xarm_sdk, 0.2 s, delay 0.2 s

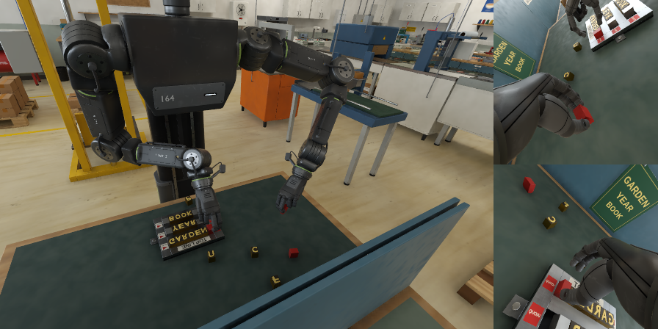R 256 4 920, 2 0 -100, 100 -6 2, 37, tips 12 14 104, 20 64 105, 6 64 105, -9 34 52, -18 33 47. L 303 239 935, 0 0 -100, -37 93 0, 19, tips 13 -22 105, 19 -54 105, 5 -53 105, -8 -35 47, -18 -35 43. Base. Camera 751 -171 1474, -73 42 -54, 46 88 5
right.set_servo_cartesian([255.7, 3.8, 920.2, 178.9, 0.1, 86.7])
right.set_gripper_position(391)
right.move_thumb(12.2, 14.3, 104.2)
right.move_index(20.1, 64.2, 105.5)
right.move_middle(5.8, 63.8, 104.9)
right.move_ring(-8.7, 33.8, 51.8)
right.move_little(-18.0, 32.8, 47.0)
left.set_servo_cartesian([302.9, 239.1, 934.9, 179.7, 0.0, -158.5])
left.set_gripper_position(203)
left.move_thumb(13.0, -21.9, 104.6)
left.move_index(19.4, -54.1, 105.3)
left.move_middle(4.9, -53.3, 105.5)
left.move_ring(-8.4, -35.0, 47.0)
left.move_little(-18.3, -35.0, 42.9)
base.move(0.0, 0.0, 0.0)

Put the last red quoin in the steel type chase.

right.set_servo_cartesian([319.8, 69.9, 922.9, 179.3, -0.1, 113.5])
right.set_gripper_position(395)
right.move_thumb(12.3, 13.9, 104.2)
right.move_index(20.0, 64.3, 105.4)
right.move_middle(5.7, 63.1, 104.9)
right.move_ring(-8.7, 33.7, 54.2)
right.move_little(-18.1, 32.8, 49.3)
left.set_servo_cartesian([300.6, 233.7, 935.3, 179.7, -0.1, -157.2])
left.set_gripper_position(46)
left.move_thumb(13.9, -36.9, 100.7)
left.move_index(18.7, -46.6, 103.3)
left.move_middle(4.4, -45.0, 102.3)
left.move_ring(-8.8, -34.3, 47.4)
left.move_little(-18.0, -35.1, 42.8)
